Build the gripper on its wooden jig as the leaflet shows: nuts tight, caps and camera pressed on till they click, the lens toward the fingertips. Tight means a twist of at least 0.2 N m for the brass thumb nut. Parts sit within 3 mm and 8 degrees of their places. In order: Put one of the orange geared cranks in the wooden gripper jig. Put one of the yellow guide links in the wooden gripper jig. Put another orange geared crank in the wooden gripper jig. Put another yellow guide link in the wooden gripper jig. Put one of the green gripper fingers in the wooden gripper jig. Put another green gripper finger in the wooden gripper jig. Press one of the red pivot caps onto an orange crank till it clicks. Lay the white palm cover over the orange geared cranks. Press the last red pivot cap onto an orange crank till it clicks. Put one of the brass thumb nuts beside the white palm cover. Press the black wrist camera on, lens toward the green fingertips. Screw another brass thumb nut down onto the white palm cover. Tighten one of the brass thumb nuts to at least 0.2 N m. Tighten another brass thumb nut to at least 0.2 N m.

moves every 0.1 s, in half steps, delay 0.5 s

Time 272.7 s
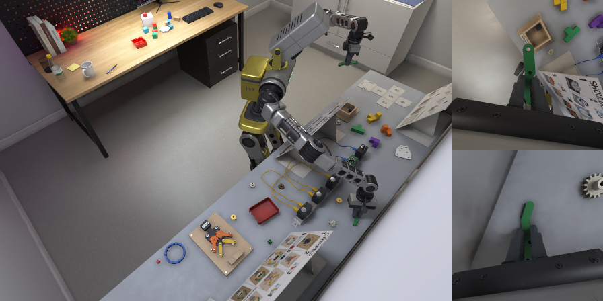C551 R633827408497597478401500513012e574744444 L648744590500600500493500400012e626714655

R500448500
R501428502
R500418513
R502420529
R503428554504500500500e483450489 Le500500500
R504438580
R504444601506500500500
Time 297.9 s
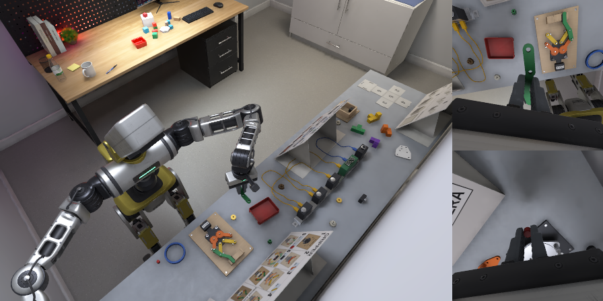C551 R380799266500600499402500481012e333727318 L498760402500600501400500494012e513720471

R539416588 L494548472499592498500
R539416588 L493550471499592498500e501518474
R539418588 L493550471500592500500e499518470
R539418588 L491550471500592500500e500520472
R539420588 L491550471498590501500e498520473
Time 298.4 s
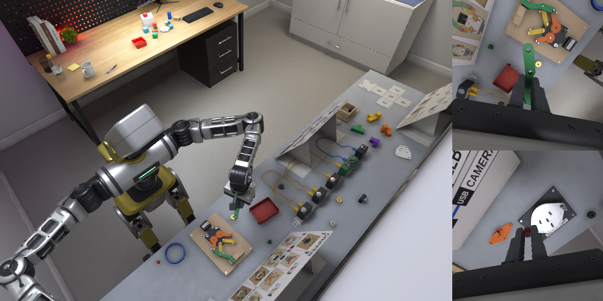C551 R389779286500600499402500481012e326722322 L497772395500600500424500565012e514726463

R536428578e532458499 L493548471497590499500e496518474
R530438568e530458501 L493548471497592499500e496520472
R522454547 L491548471500592500500e494520468
R513472529 L493550471500592500500e494522472
R507488512 L493548471498590501500e492518469
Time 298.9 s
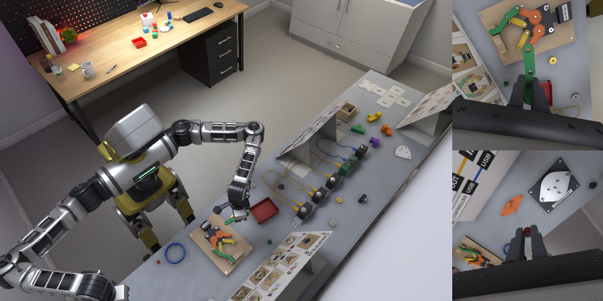C551 R400755312500600499402500481012e330713321 L494787386500600500508500600012e514731455

L492548473497584499500
L494544479499570498500
L496542484500554500500
L496546491500532500500
L499546496500514500500
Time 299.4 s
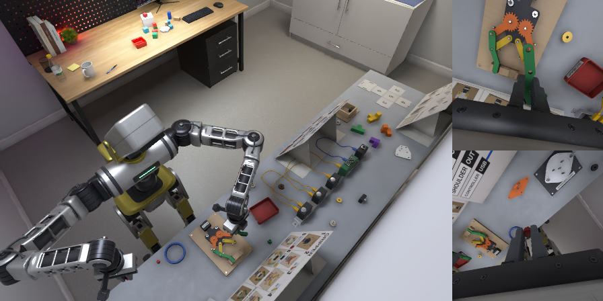C551 R405744323500600500402500481012e335706322 L493799379500600500575500566012e512736447

L501536497
L500522500
L500510500
hold
hold
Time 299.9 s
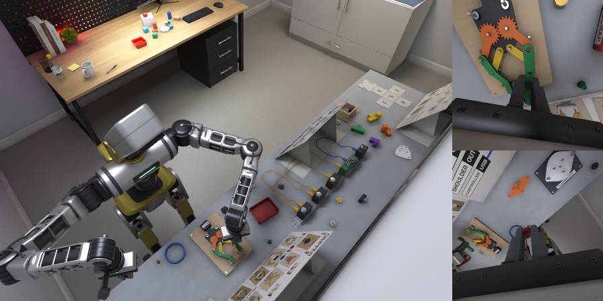C551 R405744323500600500402500481012e335706322 L491811374500600499597500522012e511742443

hold
L499502503
L500504504
L501506504
L501508502
L500510500
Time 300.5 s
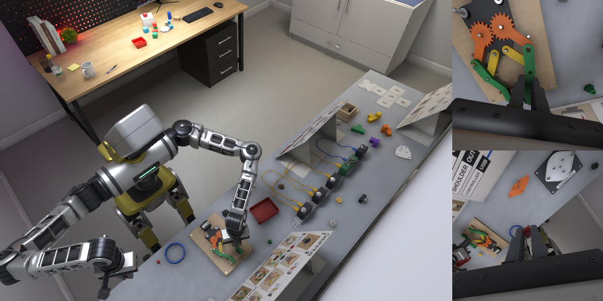C551 R405744323500600500402500481012e335706322 L491816374500600499598500522012e510744442

L500510500
L500510500
L500508500
L500506500
L500504500
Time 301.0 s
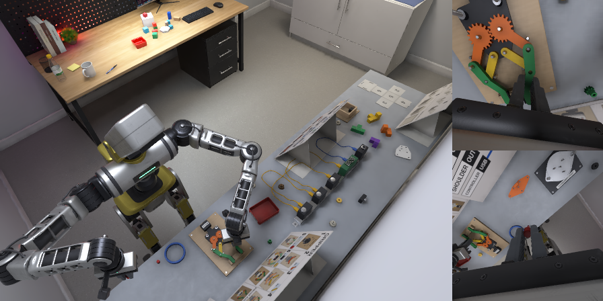C551 R405744323500600500402500481012e335706322 L491818375500600500598500522012e510745443

L500504500
hold
hold
hold
L499500498501502497500
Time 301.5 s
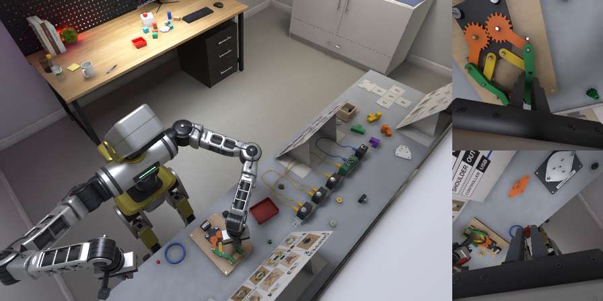C551 R405744323500600500402500481012e335706322 L491819375500600499598500522012e510746443

hold
hold
L502500499
L502502499
L500506500
L500508500
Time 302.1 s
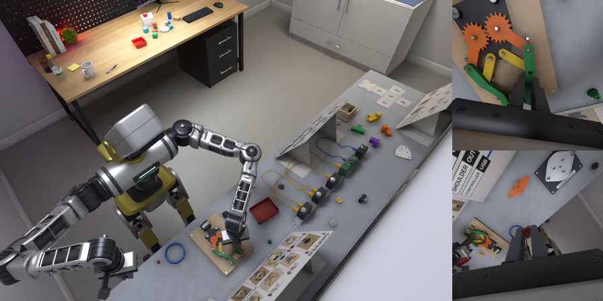C551 R405744323500600500402500481012e335706322 L491820375501600500598499521012e510746442

L500506500
L500506500502500499500
hold
hold
hold
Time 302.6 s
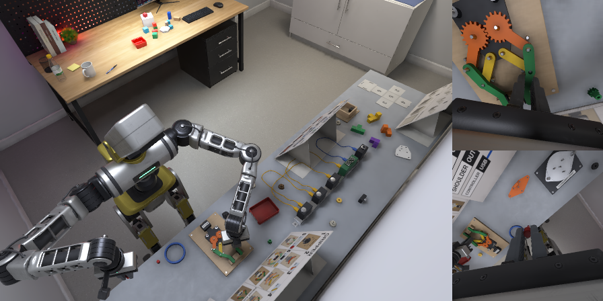C551 R405744323500600500402500481012e335706322 L491820375501600499598499521012e510746442

hold
L501504502
L501502502503500501500
hold
L499504503
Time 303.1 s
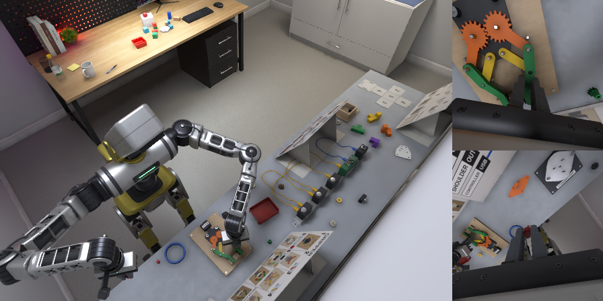C551 R405744323500600500402500481012e335706322 L491820375502600500598498521012e510746441

L499510503
L499514503501500502500
hold
L501500502502500499500
hold
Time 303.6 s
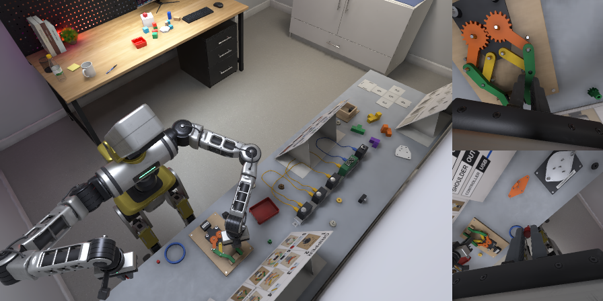C551 R405744323500600500402500481012e335706322 L491820375501600500598499521012e510746441

hold
hold
hold
hold
L500500500501500502500
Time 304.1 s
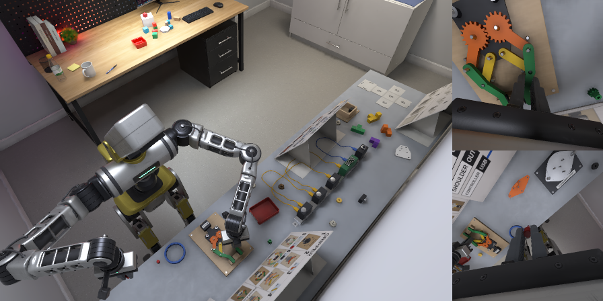C551 R405744323500600500402500481012e335707322 L491820375501600500598499521012e510746442

L501496502501500504500
hold
L500498500
L500502500
L500506500
L500508500
L500506500
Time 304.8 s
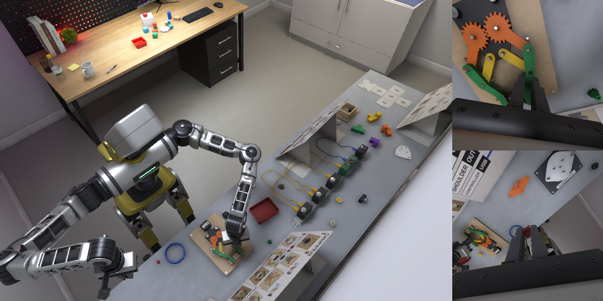C551 R405744323500600500402500481012e335706322 L491820375500600501598500521012e510746442

hold
hold
L500500500500498500510
L500500500500498500508
hold
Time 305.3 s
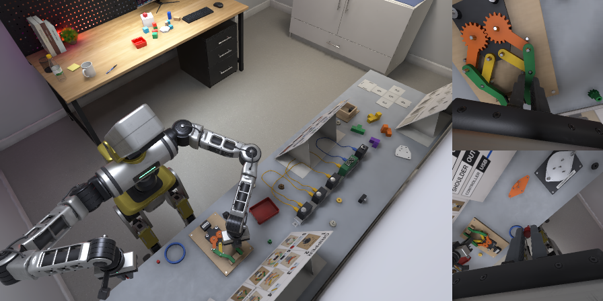C551 R405744323500600500402500481012e335706322 L491821375500600501598500521012e509747442

hold
hold
L500492500
L500482500
L500460500
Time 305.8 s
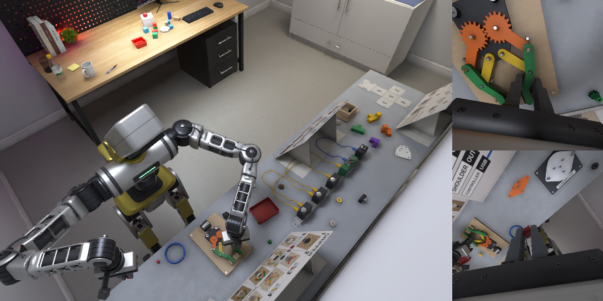C551 R405744323500600500402500481012e335706322 L491821375500600501598500522020e509747442

L501440502
L504426509500490500500
L505420519502480499510
L511412534503468501500
L513406546501454502500e513456553
Re498494501 L514400555500446500500e512450560
Re499498503 L516396560502442499500e508452561
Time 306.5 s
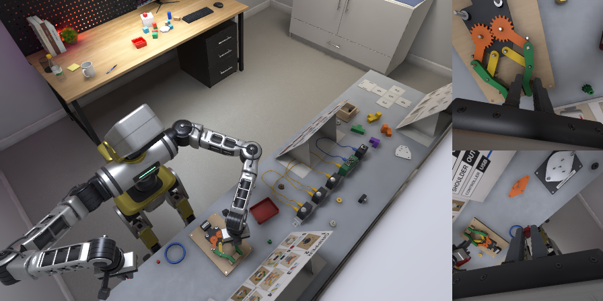C551 R405744323500600500402500481012e335706322 L492809376500600500597500524020e511741444

L517394562503440501500e503460559
L517392562501440502500e498460558
L516392560500440500500e495458555
L516392560502440499500e493462550
L517402556503446501500e491464544
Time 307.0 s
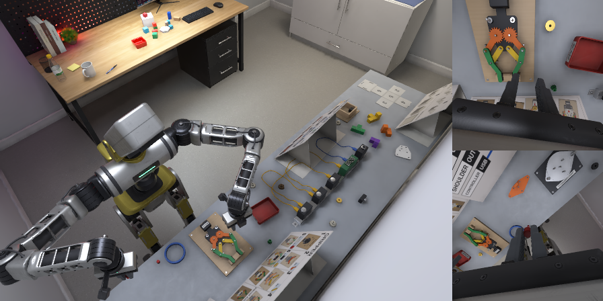C551 R405744323500600500402500481012e335706322 L495786387500600500582500558030e514729458

L515414550503452501500
L512436536502464499500
L507460523500476500500
L504480511500488500500e495486508
hold
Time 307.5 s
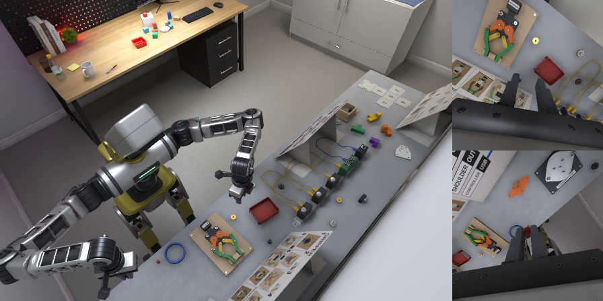C551 R405744323500600500402500481012e335706322 L500754405499600500535500594030e513719473

hold
L499500498
hold
B499500498
B498500493
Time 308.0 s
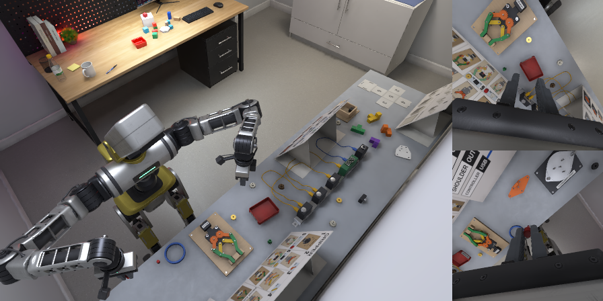C551 R405744323500600500402500481012e335706322 L502744410499600500515500599030e511715477

B496500487
B494500480
B492500474
R498500501 B490500468
B488501462
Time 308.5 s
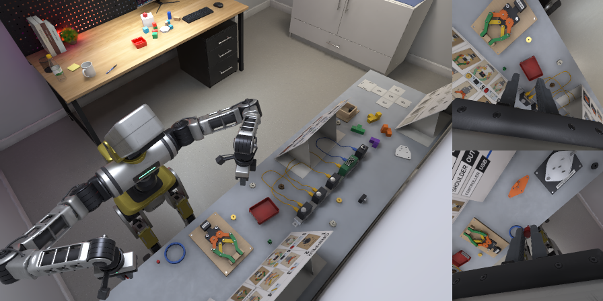C551 R404744323500600500402500482012e334706323 L501744410499600500516500599030e512715476

B486501456
B485501450
R498500501 L499500498 B484501445
R497500499 B482501441
B480501436
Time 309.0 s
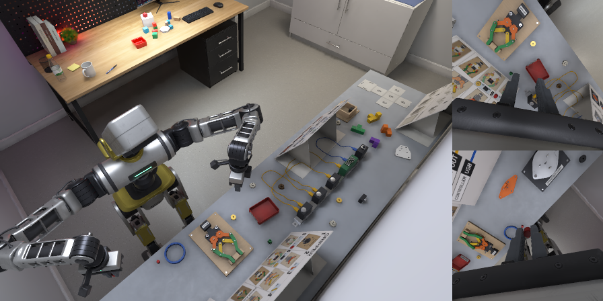C551 R387744326500600500400500494012e319706333 L494744400499600500528500596030e512715467

B479501432
B478501428
B477501425
L498500501 B476502422
B476502420
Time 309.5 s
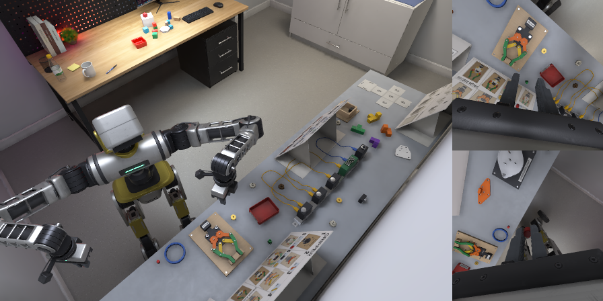C551 R360744336500600500401500513012e294706358 L480744388500600501546500589030e511715448

B475502418
B474502416
B474502415
B474502415
R500500500 B474502415
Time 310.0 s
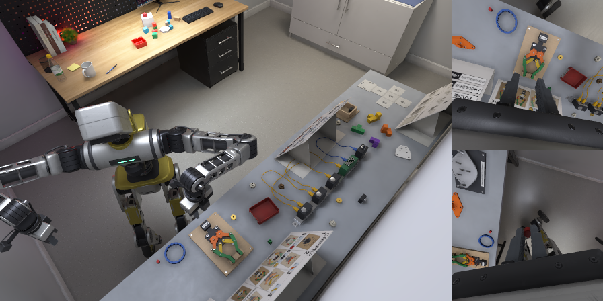C551 R326744359500600500409500541012e269706399 L455744375500600501569500572030e502715423

B474502415
B474502415
B475502417
B475502419
B476502422
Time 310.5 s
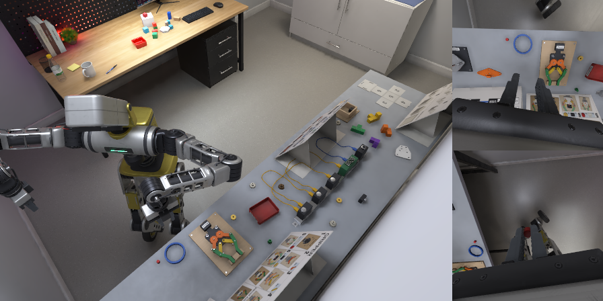C551 R298744395500600500426500568012e256706451 L425744369500600501589500546030e485715400

B477502424
B478501427
B479501431
B480501436
L502500499 B481501440
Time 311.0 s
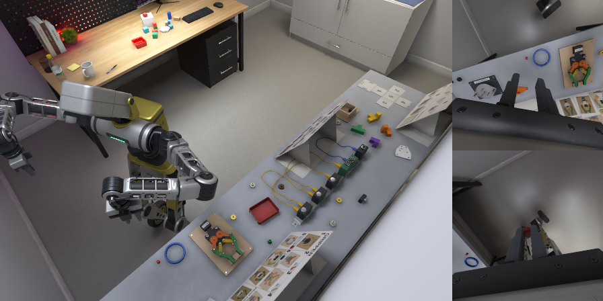C551 R282744440500600500453500588012e259706503 L393744374500600501599500514030e462715385

B483501444
B485501449
R501500497 B486501455
B488500461
B490500467
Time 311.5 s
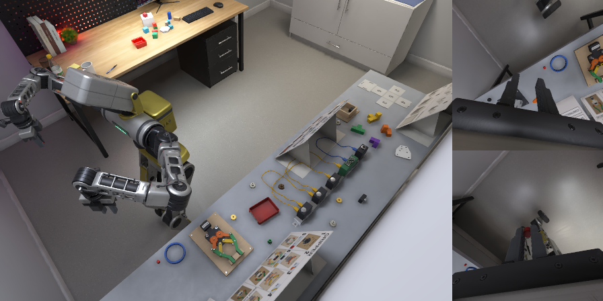C551 R280744476500600500476500597012e274706543 L372744384500600501599500489030e441715377

B492500473
B493500479
L502500499 B495500485
R499500498 L502500499 B497500491
hold
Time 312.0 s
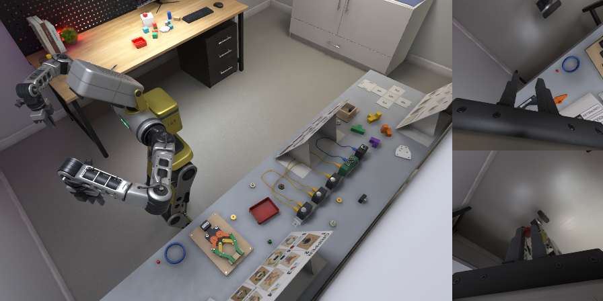C551 R283744496500600500490500600012e289706566 L361744392500600500597500475030e426715375

B497500500
B492500500
B486500500
B481500500
B476500500
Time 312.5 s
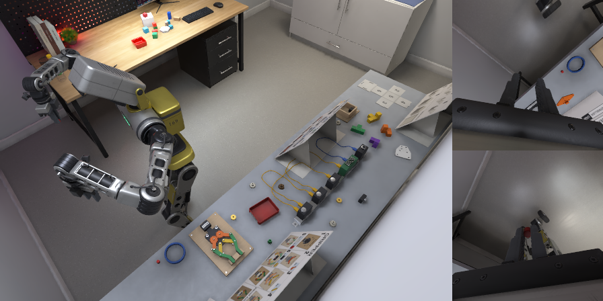C551 R285744502500600500495500600012e294706572 L358744395500600500596500471030e422715375

B471500500
B466500500
B462500500
B458500500
B454500500
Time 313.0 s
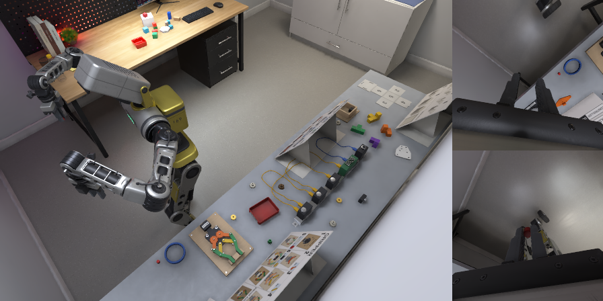C551 R291744507500600500495500600012e300706576 L364744399500600501596500471030e429715380

B450500500
B447500500
B443500500
B440500500
B436500500
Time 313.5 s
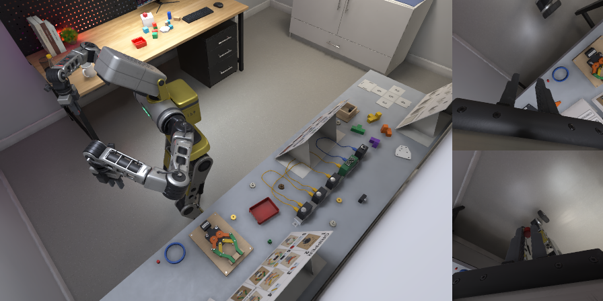C551 R309744519500600500495500600012e318706588 L382744411500600501596500471030e447715392

B434500500
B432500500
B430500500
B428500499
B427500499
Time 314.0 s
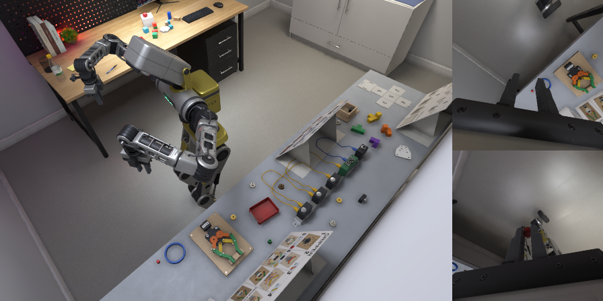C551 R338744539500600500495500600012e344706606 L411744431500600501596500471030e473715410

B426500500
B425500500
B425500500
B425500500
B425500500
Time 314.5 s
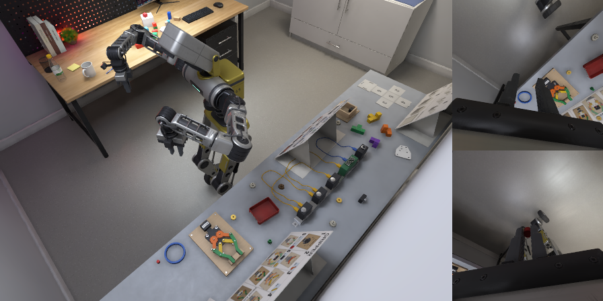C551 R367744559500600500495500600012e376706628 L439744451500600500596500471030e504715431

B426500500
B427500500
B428500500
B430500500
B432500500
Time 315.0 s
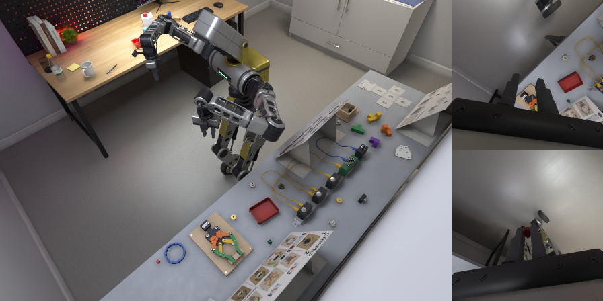C551 R400744581500600500495500600012e409706651 L473744474500600501596500471030e538715454

B435500500
B437500500
B440500500
B443500500
B447500500
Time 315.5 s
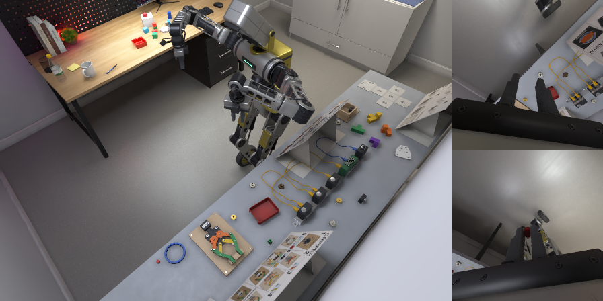C551 R432744603500600500495500600012e441706673 L505744496500600500596500471030e569715476

B451500500
B455500500
B459500500
B463500500
B468500500
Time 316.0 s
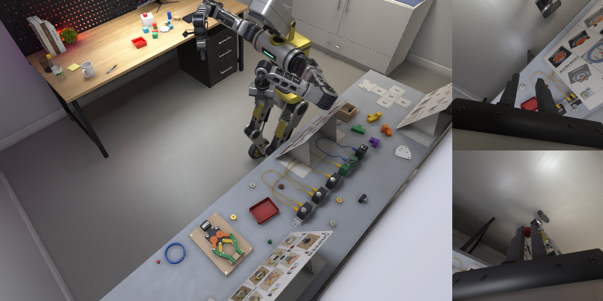C551 R461744623500600500495500600012e468706691 L534744515500600500596500471030e596715494

B473500500
B477500500
B482500500
B487500500
B493500500
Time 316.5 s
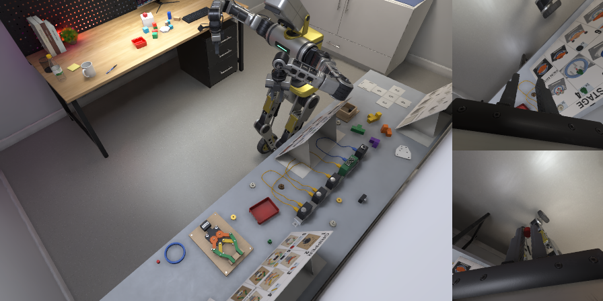C551 R476744633500600500495500600012e485706703 L549744526500600500596500471030e614715506

hold
B500500506
B502500516
L502500499 B503500528
R501500497 B505501539
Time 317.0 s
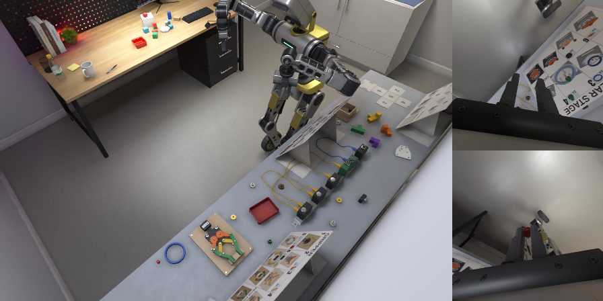C551 R484744638500600500495500600012e493706708 L556744531500600500596500471030e621715511

L501500497 B506501549
B507500557
R499500498 L502500499 B507500564
B508501570
B509501575
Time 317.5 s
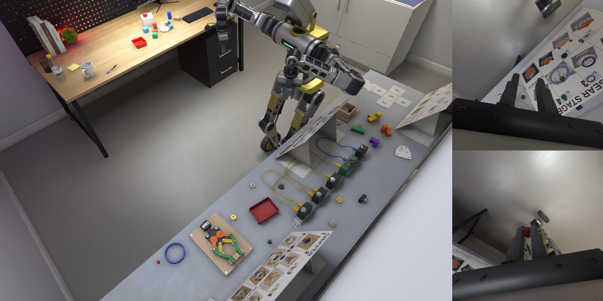C551 R483744626500600500486500599012e486706699 L565744526500600500598500480030e629715513

B510500578
B510500579
R500500500 B510501579
L502500499 B510501577
L502500499502498499500 B509501574
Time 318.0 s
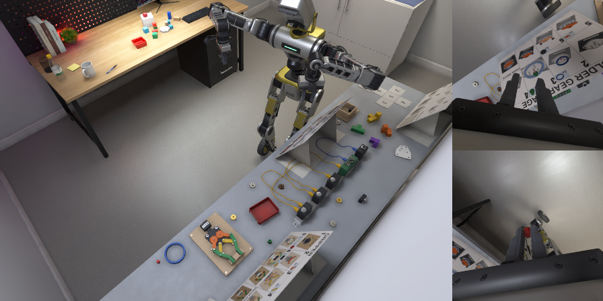C551 R485744598500600500464500593012e471706667 L589744519500600501600500503030e656715522

B508501569
L499500503500500500500 B508500563
B507500555
R498500501 B506500546
R499500503 B504500536
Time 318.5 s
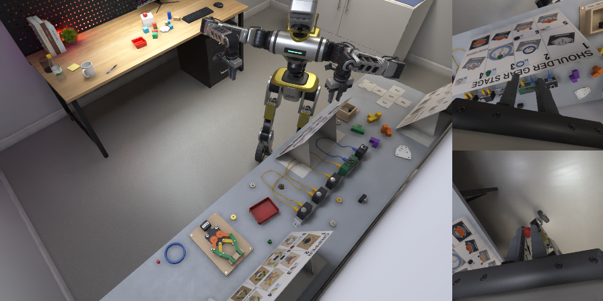C551 R497744563500600500438500579012e464706625 L619744518500600501595500532030e683715540

L500500500 B503500526
L497500499 B502500515
R498500501
hold
hold
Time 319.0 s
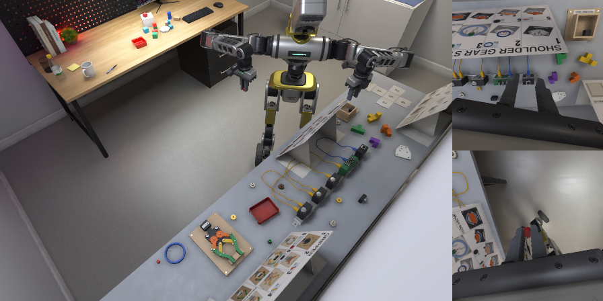C551 R511744543500600500424500565012e466706598 L639744523500600501587500550030e697715556

hold
hold
L507506497500492500540
L516512496500480500540
L531522492500460500540
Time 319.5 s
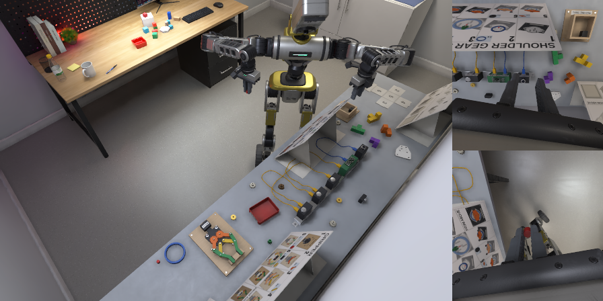C551 R512744541500600500422500563012e467706594 L641744524500600501585500552030e699715559

L545532489500442500540
L556542485500428500536
L564550482500418500500
L568552481500412500500
L568550483500412500500
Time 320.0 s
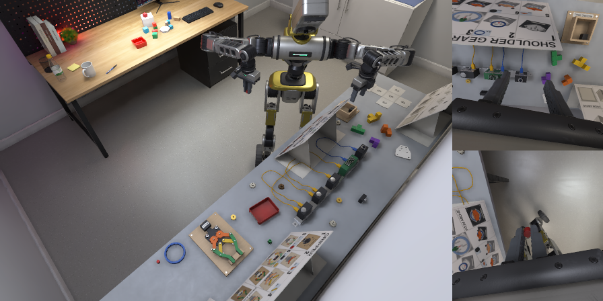C551 R512744541500600500422500563012e467706594 L646748522499600501572500569085e701717561

L566550483499414498500
L566550483499414498500
L568550483500412500500e514510531
L568550483500412500500
L568550481499412498500
